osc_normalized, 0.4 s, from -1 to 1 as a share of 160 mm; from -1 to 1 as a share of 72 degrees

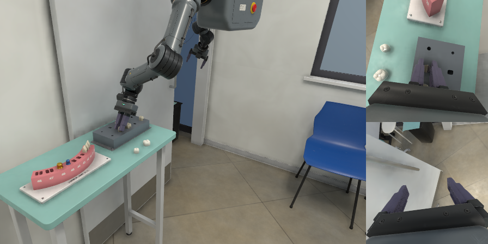R 360 -243 253, 51 -19 -84, -77 -54 -35, 94. L 220 477 70, -10 52 -85, 98 19 0, 18. Base. Camera -683 1121 618, 57 -70 -42, -76 -65 6

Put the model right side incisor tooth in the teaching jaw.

[0.000, 0.000, 0.000, 0.000, 0.000, 0.000, -1.00, 0.000, 0.000, 0.050, 0.000, 0.000, 0.000, 0.99, 0.000, 0.000, 0.000]
